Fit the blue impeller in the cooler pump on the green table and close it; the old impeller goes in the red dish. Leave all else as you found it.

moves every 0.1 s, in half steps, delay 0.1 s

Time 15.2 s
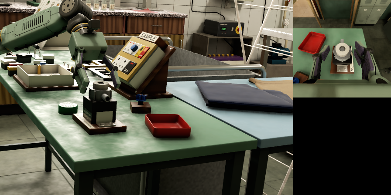C515 R478565524536561429411500455072e376564589

hold
hold
R499500502
hold
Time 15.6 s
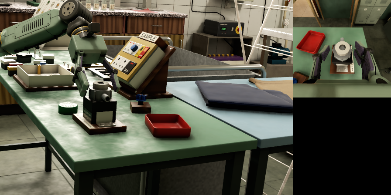C515 R478566524536561429411500454072e376565589

R500500500500500500476
hold
hold
hold
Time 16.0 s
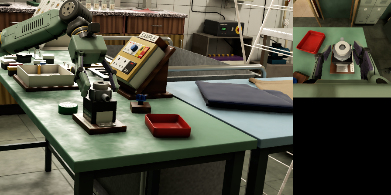C515 R478566524536561429411500455057e376565589

hold
hold
hold
hold
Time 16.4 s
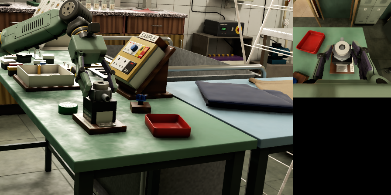C515 R478566524536561429411500455057e376565589

hold
hold
R500500500500494500500
R500500500500486500500
